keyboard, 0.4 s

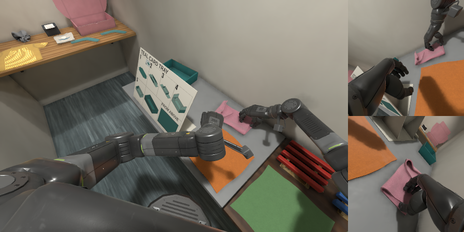R 387 620 430, 2 100 10, -80 -4 60, 38, tips 15 21 124, 21 73 125, 4 73 125, -13 74 122, -27 76 110. L 150 489 307, 3 96 28, -38 27 -88, 40, tips 15 -19 124, 21 -74 125, 4 -75 125, -13 -75 121, -27 -76 109. Base. Head 14 52. Camera 1442, 0 79 61, 100 0 0

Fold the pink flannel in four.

R> a1 f2 w1 j1 x6 thumb 0 5 0 index 0 -3 0 middle 0 -1 0 ring 0 -5 0 little 0 -5 0 L> x1
